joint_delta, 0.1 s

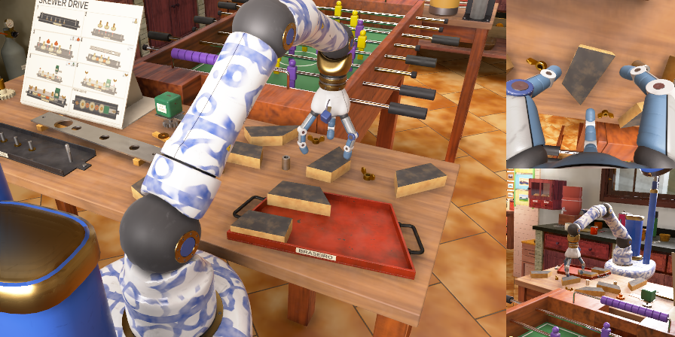R joints 17 42 7 72 -6 66 -75, 603 -128 69, -2 0 -100, 42 91 -1, 96, tips 0 -56 147, 49 28 147, -49 28 146. Torso joints 562. Base. Camera -375 -302 627, 79 29 -54, 34 -94 -1

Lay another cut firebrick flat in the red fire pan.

R501516500502497482495501t500500500i501500500m500500500 B500500500
